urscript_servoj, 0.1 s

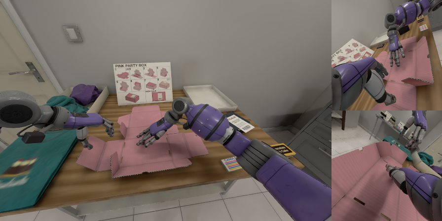R joints 84 24 -51 82 79 -79 -48, 536 -25 22, 1 -1 -100, -1 100 -1, 15, tips 55 104 74, 27 143 98, 5 124 124, -18 145 97. L joints 102 69 -68 117 88 -58 -3, 492 194 133, 2 -2 -100, -66 75 -3, 60, tips 15 -9 125, 21 -84 126, 4 -84 125, -12 -85 122. Torso joints 367. Base. Camera 192 -11 462, 80 -11 -59, -13 -99 0
servoj([1.4632, 0.4178, -0.8838, 1.4366, 1.3870, -1.3804, -0.8433]) # right
rq_move(215) # right
set_thumb([0.055, 0.104, 0.074]) # right
set_index([0.027, 0.143, 0.098]) # right
set_middle([0.005, 0.124, 0.124]) # right
set_ring([-0.018, 0.145, 0.097]) # right
servoj([1.7739, 1.1984, -1.1865, 2.0337, 1.5276, -1.0126, -0.0540]) # left
rq_move(95) # left
set_thumb([0.015, -0.009, 0.125]) # left
set_index([0.021, -0.084, 0.126]) # left
set_middle([0.004, -0.084, 0.125]) # left
set_ring([-0.012, -0.085, 0.122]) # left
set_torso([0.367])
set_base([0.000, 0.000, 0.0000])

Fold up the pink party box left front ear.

servoj([1.4736, 0.4648, -0.8576, 1.5334, 1.3825, -1.3976, -0.7218]) # right
rq_move(200) # right
set_thumb([0.056, 0.104, 0.074]) # right
set_index([0.027, 0.143, 0.097]) # right
set_middle([0.005, 0.139, 0.115]) # right
set_ring([-0.018, 0.146, 0.098]) # right
servoj([1.7930, 1.1459, -1.1950, 1.8954, 1.6779, -1.0549, -0.3354]) # left
rq_move(96) # left
set_index([0.021, -0.085, 0.126]) # left
set_middle([0.004, -0.085, 0.125]) # left
set_torso([0.368])
set_base([0.000, 0.000, 0.0001])
